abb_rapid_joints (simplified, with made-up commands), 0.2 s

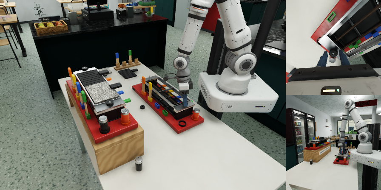R joints 85 22 147 26 23 167, 119 -255 126, 16 17 -97, -98 15 -13, 38. Torso joints 611. Base. Camera 937 -472 719, -83 -1 -56, -1 100 0
MoveAbsJ [85.3,21.9,146.7,26.2,22.8,167.2], v10, fine, tool0;
g_MoveTo 38.2;
Set_torso [611.1];
Set_base [0.0,0.0,0.0];

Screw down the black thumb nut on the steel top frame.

MoveAbsJ [85.4,22.0,146.6,26.5,22.7,160.1], v10, fine, tool0;
Set_base [0.1,0.0,0.0];
